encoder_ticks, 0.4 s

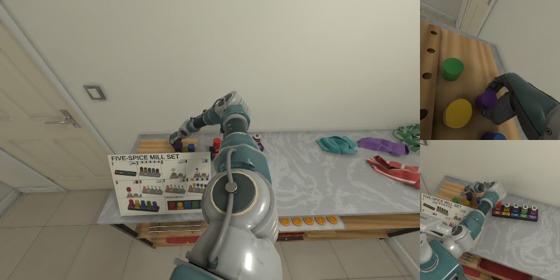R joints 70 77 -113 68 94 -12 12, 485 -584 43, 0 0 -100, 96 -27 0, 35, tips 15 21 124, 24 72 125, 5 71 125, -10 41 57, -21 40 52. Torso joints 848. Base. Head -70 45. Camera 81 -84 712, 24 -66 -71, -94 -34 0
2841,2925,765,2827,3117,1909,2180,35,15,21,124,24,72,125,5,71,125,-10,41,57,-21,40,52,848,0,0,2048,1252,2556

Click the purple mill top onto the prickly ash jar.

2855,2940,770,2843,3097,1893,2192,21,21,66,105,21,47,117,5,49,116,-10,43,56,-21,41,52,848,0,0,2048,1252,2556
